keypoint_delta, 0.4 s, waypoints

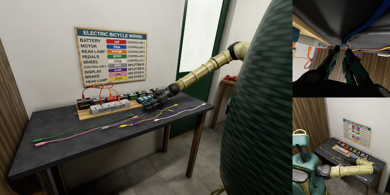R 12 359 754, -81 34 -48, 51 0 -86, 19. Base. Camera 408, 1 37 93, 100 -3 0

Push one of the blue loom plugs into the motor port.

R497519503503499494499499502 B500500500
